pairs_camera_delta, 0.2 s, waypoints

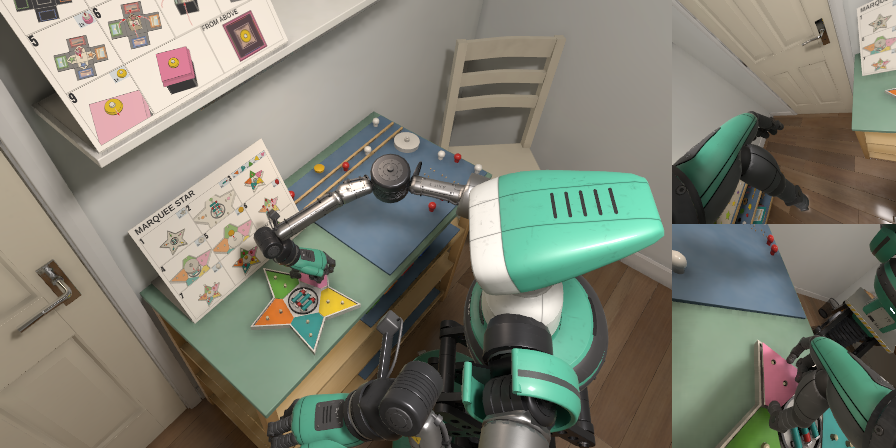R -62 137 1332, -2 60 80, 99 -12 11, 41, tips 15 9 116, 15 85 116, 6 45 64, -10 42 57, -22 41 52. L -21 294 701, 1 62 78, 100 3 -3, 96, tips 15 12 123, 21 -106 124, 4 -106 125, -13 -107 122, -28 -104 102. Base. Camera 1158, 0 -62 -78

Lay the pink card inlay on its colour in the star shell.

R: position x=+0 y=+5 z=+7 grip=-15 thumb thumb_x=+0 thumb_y=+6 thumb_z=+0 index index_x=+1 index_y=-7 index_z=+0 middle middle_x=+0 middle_y=+0 middle_z=+0 ring ring_x=+0 ring_y=+0 ring_z=+0 little little_x=+0 little_y=+0 little_z=+0 | L: position x=+0 y=-1 z=+0 | base forward=+0 left=+0 turn_left=+0.0
